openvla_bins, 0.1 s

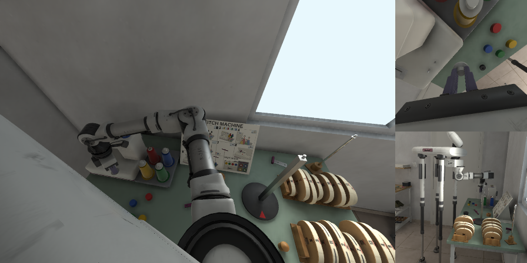R -392 178 616, -8 75 66, 71 51 -49, 17. Base. Head 29 46. Camera 1479, 0 -70 -72

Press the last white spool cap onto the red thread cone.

142 116 130 127 134 133 1 128 128 128 128 128
